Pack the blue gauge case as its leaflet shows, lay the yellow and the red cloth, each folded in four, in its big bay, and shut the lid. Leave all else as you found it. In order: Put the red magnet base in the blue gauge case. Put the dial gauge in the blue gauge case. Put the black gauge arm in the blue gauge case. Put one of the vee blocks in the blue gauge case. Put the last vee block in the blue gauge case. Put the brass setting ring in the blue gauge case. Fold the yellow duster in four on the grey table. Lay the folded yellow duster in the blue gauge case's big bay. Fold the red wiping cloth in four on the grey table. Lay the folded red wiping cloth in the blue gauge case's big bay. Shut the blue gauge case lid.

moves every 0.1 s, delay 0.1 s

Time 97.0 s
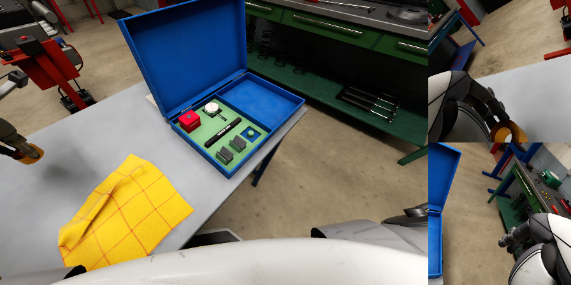C554 R608512352500600500486500599104t509490633i525612635m507613635r489613631e646507263 L390579303499600500598501479039t514480634i526426635m506425635r489454560e354508238 E492554

L554495512500512499500t501471492e522476554
L554495512500512499500t501471492e527477555
L553495512499511499500t501471492e532479554
L553496512499511499500t501471492e535482552
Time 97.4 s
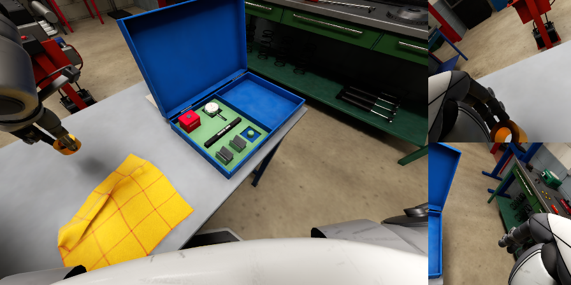C554 R608512352500600500486500599104t509490633i525612635m507613635r489613631e645507262 L413577308499600500593501462039t514480634i526426635m506425635r489454560e364498261 E492554

L553497512500512499500t501471492e538484549
L553498512500512498500t501471492e541486545
L553499512500511498500t501471492e543489542
L553499512500511499500t501471492e545492539
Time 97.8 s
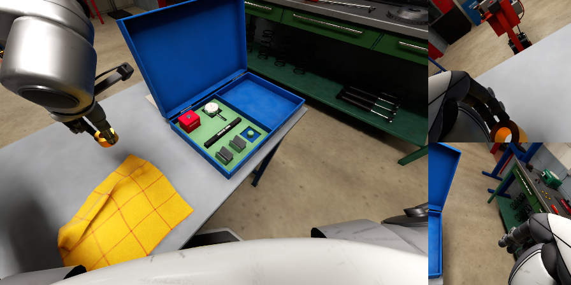C554 R608513352500600500486500599104t509490633i525612635m507613635r489613631e645507262 L436577314499600500585501447039t514480634i526426635m506425635r489454560e380490283 E492554

L553500512500512499500t501471492e546495535
L553501512500512499500t501471492e546497531
L553501512500512499500t501471492e545498528
L553500512500511499500t501471492e545500525
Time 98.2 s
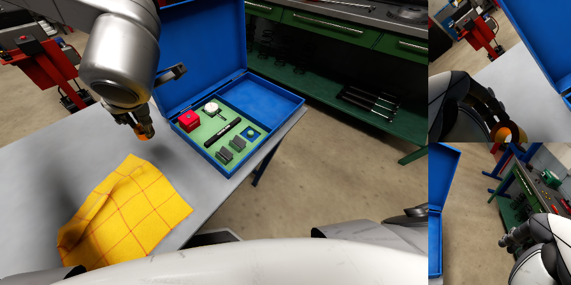C554 R608512352500600500486500599104t509490633i525612635m507613635r489613631e645507262 L458577319499600500574501433039t514480634i526426635m506425635r489454560e400487299 E492554

L553501512500511498500t501471492e544501521
L552502512500512498500t501471492
L552503512501512499500t501471493
L552505512501511499500t501471493
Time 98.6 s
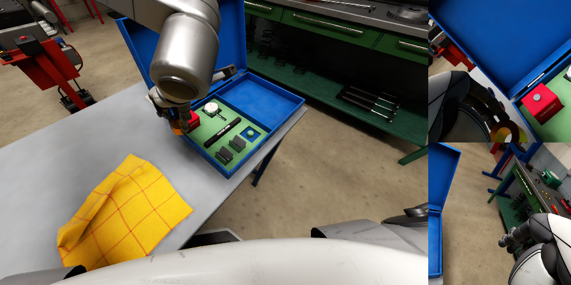C554 R608512352500600500486500599104t509490633i525612635m507613635r489613631e645507262 L481578325499600499562500421039t514480634i526426635m506425635r489454560e419487308 E492554

L553507512501511499500t501471492
L552507512500512499500t501471492
L552508512500512499500t501471492e540511509
L552508512501511498500t501471492e540511507
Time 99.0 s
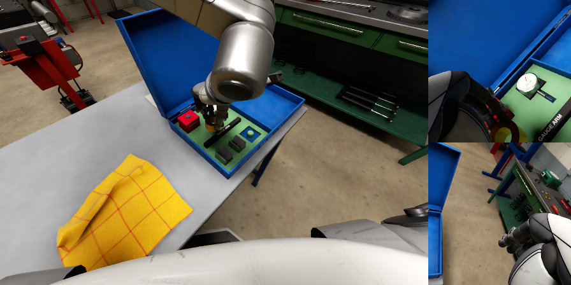C554 R608512352500600500486500599104t509490633i525612635m507613635r489613631e645507262 L503581331499600499548500412039t514480634i526426635m506425635r489454560e438491314 E492554

L551508512501511498500t501471492e538513506
L549508512501511499500t501471492e536515505
L542511510500510499500t500471493e532516504
L533514508500507498500t500471493
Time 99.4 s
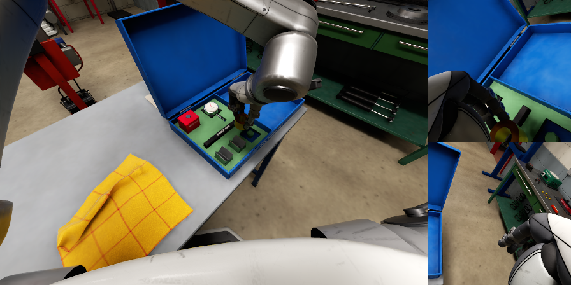C554 R607512352500600500486500599104t509490633i525612635m507613635r489613631e644507262 L525585336499600499533500406039t514480634i526426635m506425635r489454560e454496317 E492554

L521516505501505498500t500471492
L510517503t500471492
L504514501t500471492
L501509500t500471492
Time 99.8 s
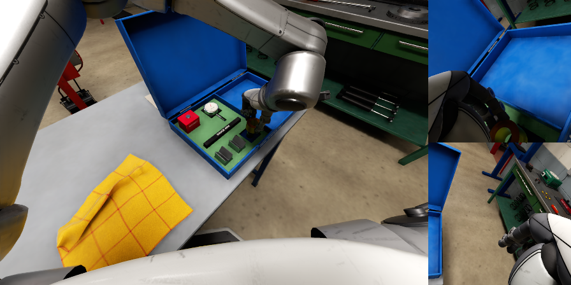C554 R607513352500600500486500599104t509490633i525612635m507613635r489613631e644507262 L533593338500600499527500404039t514480634i526426635m506425635r489454560e462502318 E492554

L499505499t500471492
L499501499t500471493
Lt500471493
Lt500471492
Lt500471492
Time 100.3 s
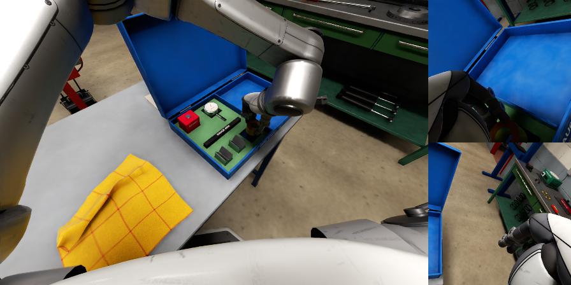C554 R607513352500600500486500599104t509490633i525612635m507613635r489613631e644507262 L533595338500600500527500404039t514480634i526426635m506425635r489454560e463504319 E492554

Lt500471492
Lt500471493
L498498499t500471493
Lt500471493
Lt500471492m500515494
Lt500470492
Lt500470492
Lt500471492
L498499499t500471493
L498501499t500470493
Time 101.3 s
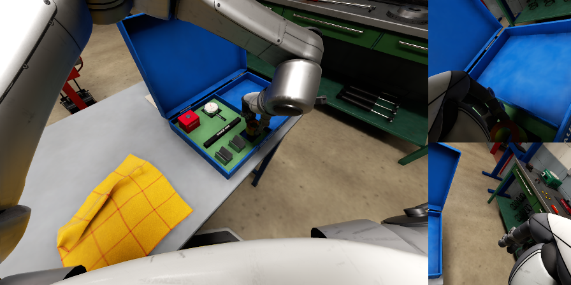C554 R607513352500600500486500599104t509490633i525612635m507613635r489613631e644507262 L533595338500600500527500404039t514480634i526426635m507425635r489454560e463504319 E492554

L498502500t500470493
L498503500t500470492
L498503500t500470492
L498503500t500470492
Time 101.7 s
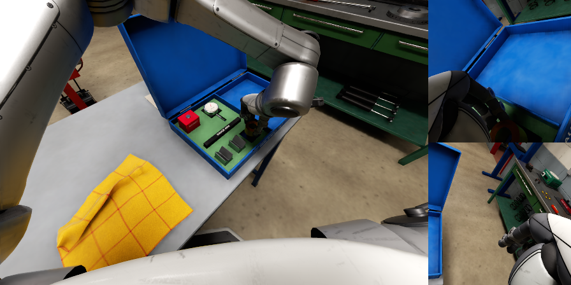C554 R607513352500600500486500599104t509490633i525612635m507613635r489613631e644507262 L532597339500600500527500404039t514480634i526426635m507425635r489454560e463505319 E492554

L499503500t500470492
L499503500t500470493
L499503499t500470493
L499503499t500470493
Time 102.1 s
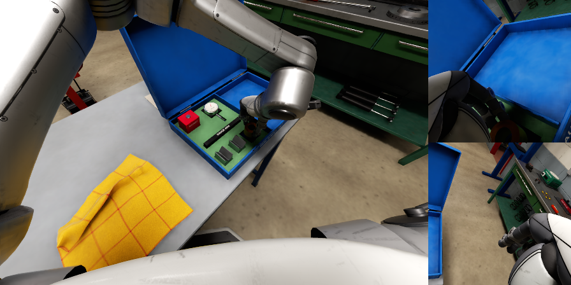C554 R607513352500600500486500599104t509490633i525612635m507613635r489613631e644507262 L532599339500600500527500404039t514480634i526426635m507425635r489454560e463506320 E492554

L499504499t500470492
L499504499t500470492i498513497
L499504498t500470492
L499504498t500470492
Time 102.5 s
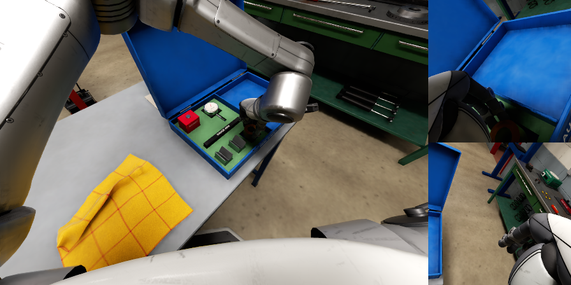C554 R607513352500600500486500599104t509490633i525612635m507613635r489613631e645507262 L532601339500600500527500404039t514480634i526426636m507425635r489454560e464507320 E492554

L499503499t500470492
L499503499t500470492
L499502499t500470492
L499501499t500471492
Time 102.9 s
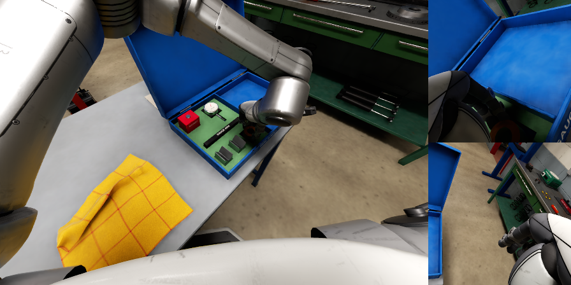C554 R607513352500600500486500599104t509490633i525612635m507613635r489613631e645507262 L532603339500600500527500404039t514480634i526426636m507425635r489454560e464509320 E492554

Lt500470492
Lt500471492
Lt500471492
Lt500471492
L499500499t500478495i498510497m499512495
Lt500492499i499503499m500504499
Lt500500501i500499500m500499500
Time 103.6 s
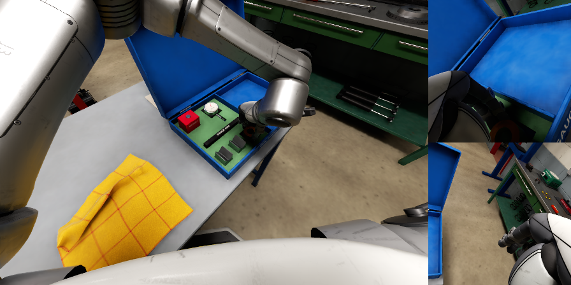C554 R607513352500600500486500599104t509490633i525612635m507613635r489613631e645507262 L532604339500600500527500404039t513481634i526426635m507425635r489454560e464509321 E492554

Lt500501500
Li500499500m500499500
Lt500500499i500499500m500499500
Lt500502500i500497500m500497500
Lt499505500i500492500m500491500r500501503
Li500491500m500489500r500502506
Lt500501500m500490500r500503507
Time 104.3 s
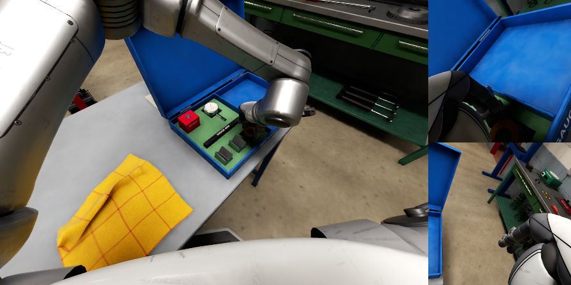C554 R607513352500600500486500599104t509490633i525612635m507613635r489613631e645507262 L532604339500600500527500404049t513485634i526420636m507420635r489454561e464509321 E492554

Lt500498500i499494500m500495500r500501506
Lm500501500r500500505
Lt500498500i499497500m500503500
Lr500500502
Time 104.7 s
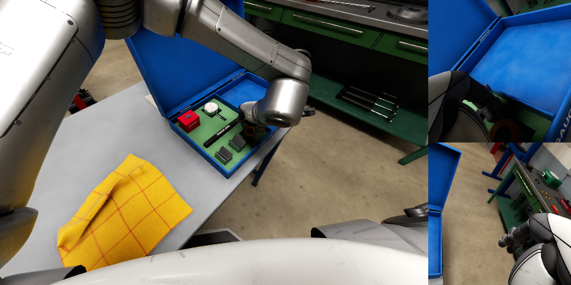C554 R607513352500600500486500599104t509490633i525612635m507613635r489613631e644507262 L532604339500600500527500404057t513485634i525414635m507411635r489456569e464509321 E492554

Li500499500
hold
Li501500500
Li501501500
L500498499
L500494499
L499488499i500501500
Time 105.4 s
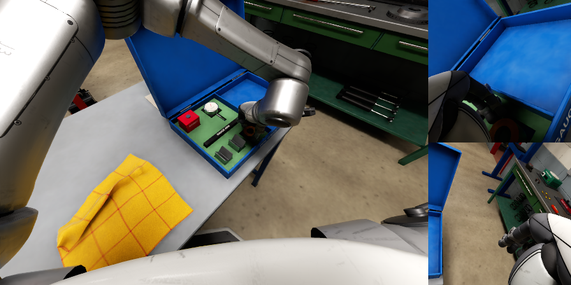C554 R607513352500600500486500599104t509490633i525612635m507613635r489613631e645507262 L532604339500600500527500404055t513484634i526413635m507414635r489456571e464509321 E492554

L499482499
L499478498
L499476498
L499478499
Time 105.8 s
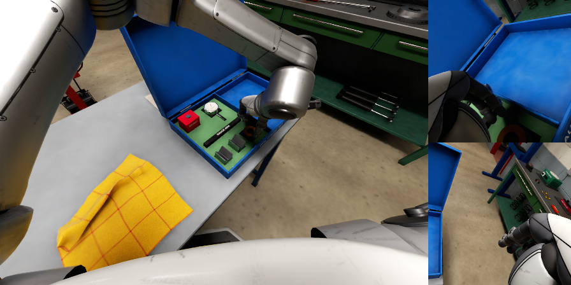C554 R607512352500600500486500599104t509490633i525612635m507613635r489613631e645507262 L532597339500600500527500404055t513484634i526414635m507414635r489456571e463505319 E492554

L499485499
L499491499
hold
hold
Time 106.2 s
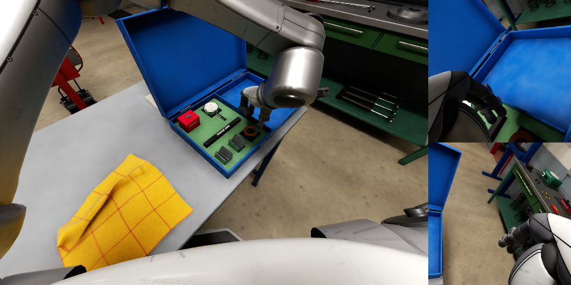C554 R607513352500600500486500599104t509490633i525612635m507613635r489613631e645507262 L532590339500600500527500404055t513484634i526414635m507414635r489456571e461501318 E492554

hold
Li499499500m500501500
Lt499505501i498493501m499511495
Lt498514501i495484501m498527481
Lt496521500i494482500m499534461
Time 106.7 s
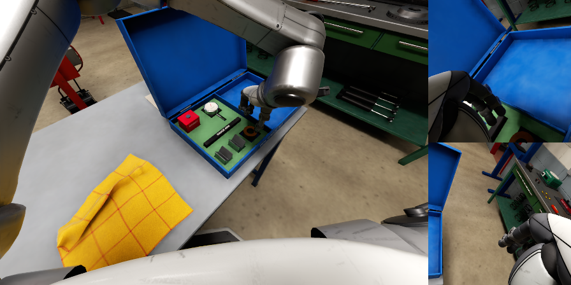C554 R607513352500600500486500599104t509490633i525612635m507613635r489613631e645507262 L532590339500600500527500404056t512488635i524408636m506422631r489456571e461501318 E492554

Lt497519498i493485498m501525458
Li495490498m501510469
Lm501501487
Lm501500494
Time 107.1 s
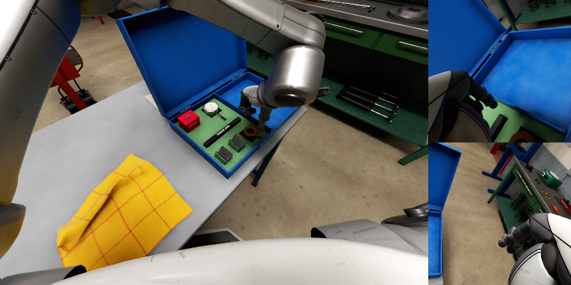C554 R607513352500600500486500599104t509490633i525612635m507613635r489613631e645507262 L532590339500600500527500404072t509509633i516389634m506453584r489456571e461501318 E492554

hold
hold
Ri499500500m500496500
Ri497500500m499475496r499483501
Ri494500500m499446477r499454491
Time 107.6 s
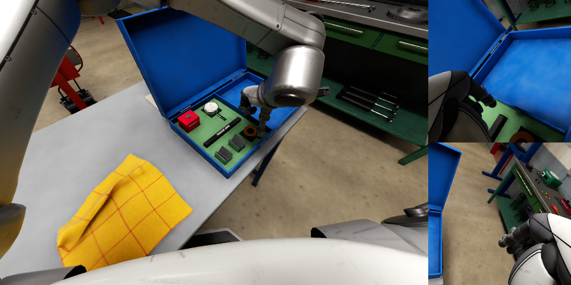C554 R607513352500600500486500599104t509490633i524612635m506609635r489612631e645507262 L532590339500600500527500404073t509510633i516388634m507453580r489456571e461501318 E492554

Ri493500499m500445459r500435460
Rm501468455r501454444
Rm501489474r502482455
Rm501497490
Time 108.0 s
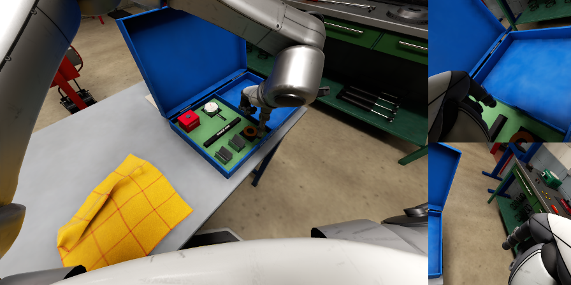C554 R607513352500600500486500599075t509490633i517612634m506549589r488543583e645507262 L532590339500600500527500404073t509510633i516388634m507453580r489456571e461501318 E492554

Rm500499494r500500494
hold
hold
B499498503
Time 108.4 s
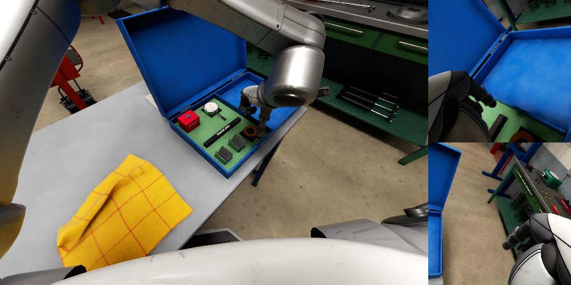C554 R607513352500600500486500599074t509490633i517612634m506547580r489543572e645507262 L532590339500600500527500404073t509510633i516388634m507453580r489456571e461501318 E492554

B496492510
L500499499 B491485520
B487477531
B483469541
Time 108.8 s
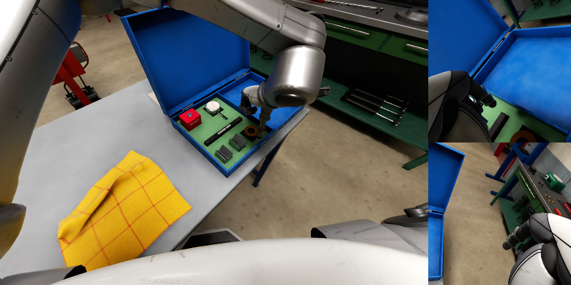C554 R608512351500600500486500599074t509490633i517612634m506547580r489543572e645507261 L533590339500600500527500404073t509510633i516388634m507453580r489456571e462501319 E492554

B480462549
B477456557
B474451565
B472447570
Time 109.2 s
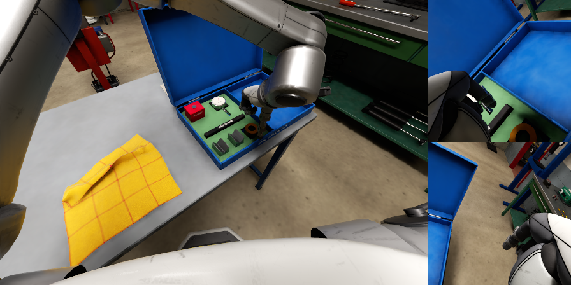C554 R608512352500600500486500599074t509490633i517612634m506547580r489543572e643507260 L533590339500600500527500404073t509510633i516388634m507453580r489456571e461501320 E492554

B471443575
B470440578
B469438580
B469438580
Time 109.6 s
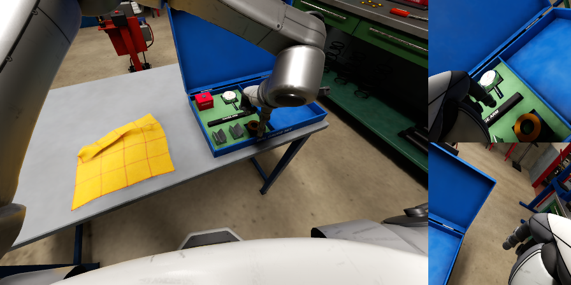C554 R608512352500600500486500599074t509490633i517612634m506547580r489543572e643507260 L532590339500600500527500404073t509510633i516388634m507453580r489456571e461501321 E492554

B470440579
B471441577
B472444573
B473448568
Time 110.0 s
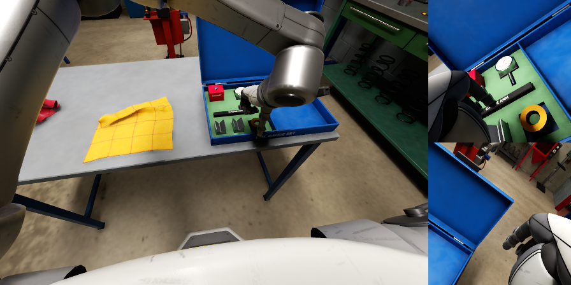C554 R607512352500600500486500599074t509490633i517612634m506547580r489543572e642507260 L532590339500600500527500404073t509510633i516388634m507453580r489456571e461501321 E492554

B476453562
B478459555
B481466546
B485472537
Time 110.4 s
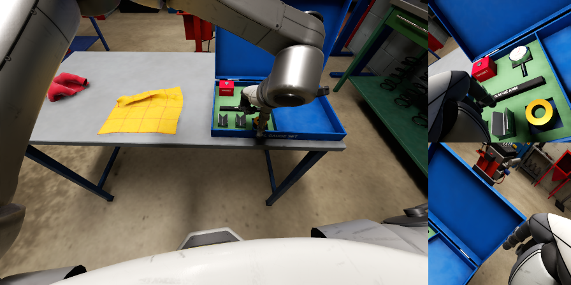C554 R607513352500600500486500599074t509490633i517612634m506547580r489543572e642506261 L532590339500600500527500404073t509510633i516388634m507453580r489456571e460501320 E492554

B489479527
B493487517
hold
hold
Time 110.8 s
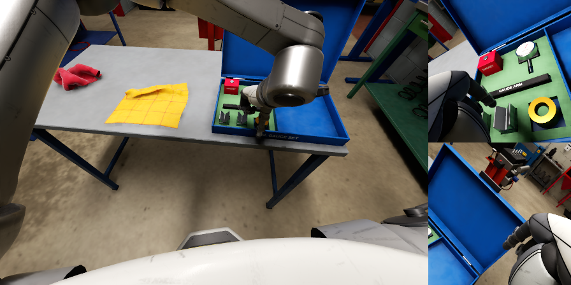C554 R607513352500600500486500599074t509490633i517612634m506547580r489543572e643506262 L532590339500600500527500404073t509510633i516388634m507453580r489456571e460501318 E492554

hold
B500500501
hold
hold
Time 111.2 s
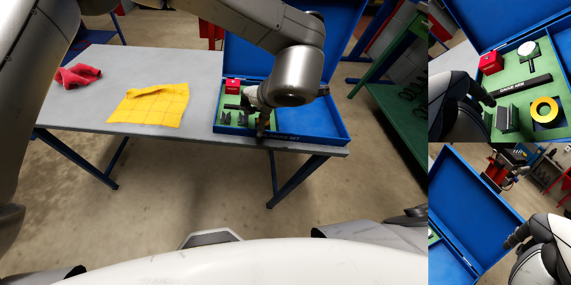C554 R607512352500600500486500599074t509490633i517612634m506547580r489543572e645507262 L532590339500600500527500404073t509510633i516388634m507453580r489456571e461501318 E492554

hold
hold
hold
L497496500
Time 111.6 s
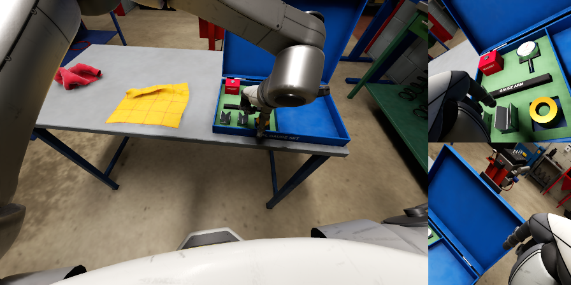C554 R607512352500600500486500599074t509490633i517612634m506547580r489543572e645507262 L532590339500600500527500404073t509510633i516388634m507453580r489456571e461501318 E492554

L495491500
L491484501
L487478503
L482471505
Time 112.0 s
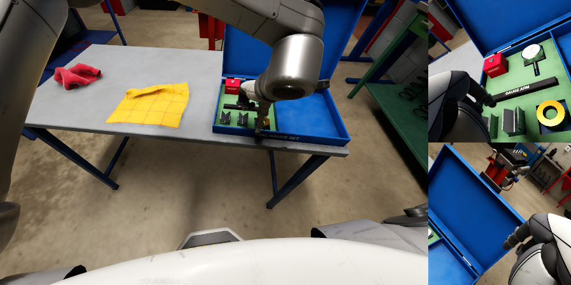C554 R607513352500600500486500599074t509490633i517612634m506547580r489543572e644507262 L529585340500600500527500404073t509510633i516388634m507453580r489456571e458499317 E492554

L480468505
L482470504
L485475504
L489482503
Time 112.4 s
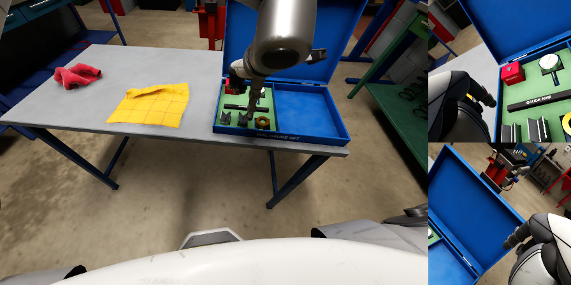C554 R607512352500600500486500599074t509490633i517612634m506547580r489543572e645507262 L522573342500600500527500404073t509510633i516388634m507453580r489456571e448492315 E492554

L493489501
L497494500
hold
hold
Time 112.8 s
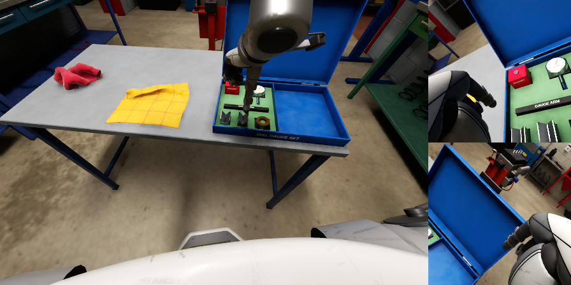C554 R608513352500600500486500599074t509490633i517612634m506547580r489543572e645507262 L520569343500600500527500404073t509510633i516388634m507453580r489456571e444490314 E492554

hold
hold
hold
L500500498
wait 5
L500501497498499498500
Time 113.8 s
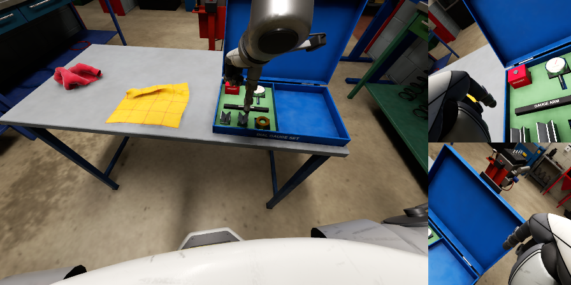C554 R607513352500600500486500599074t509490633i517612634m506547580r489543572e645507262 L520569343500600500527500404073t509510633i516388634m507453580r489456571e445490314 E492554

L502504495495497494500e496505503
L505506492491495490500e492508505
L508507490487493486500e488512507
L512507488483490481500e484516509
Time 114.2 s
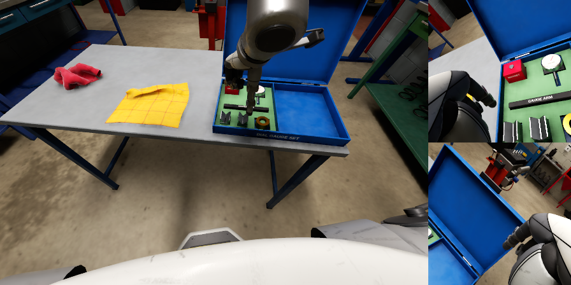C554 R607512352500600500486500599074t509490633i517612634m506547580r489543572e645507262 L522571341508599493531490405073t509510633i516388634m507453580r489456571e442492315 E492554

L516505487479486476500e480520510
L520500489476482472500e476525511
L522492494473478469500e472529511
L522483503470474465500e468531509
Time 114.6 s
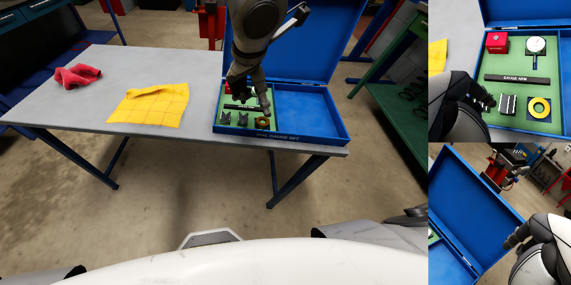C554 R607513352500600500486500599074t509490633i517612634m506547580r489543572e645507262 L531572335544585470539452421073t509510633i516388634m507453580r489456571e434499318 E492554

L520474516467468462500e465536508
L513466533464463461500e463542507
L501462554461458460500e461544504
L483464576459453459500e459546500
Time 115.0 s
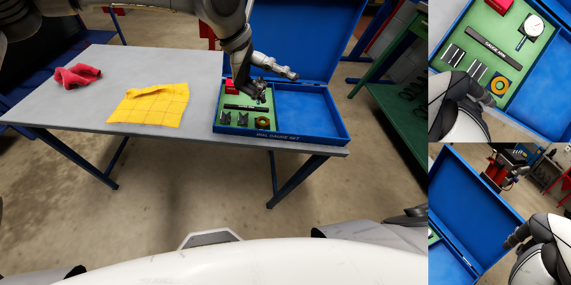C554 R608512352500600500486500599074t509490633i517612634m506547580r489543572e645507262 L542560342591533474525407472073t509510633i516388634m507453580r489456571e420513321 E492554

L460472596457449460500e458549496
L433488609456445461500e459550492
L405510615455442461500e459549487
L382528610455440462500e460547484
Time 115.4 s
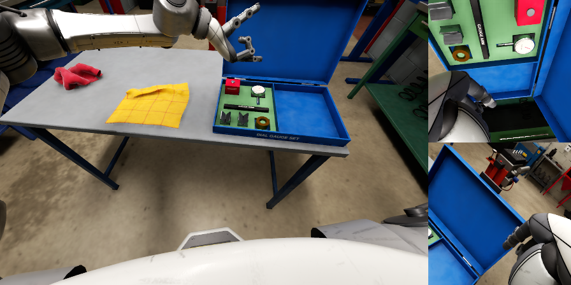C554 R608513352500600500486500599074t509490633i517612634m506547580r489543572e645507262 L526547384587481545465412532073t509510633i516388634m507453580r489456571e403531319 E492554

L373524595457441462500e467533484
L382497573462446461500
L393480551466450460500
L401478533468452460500
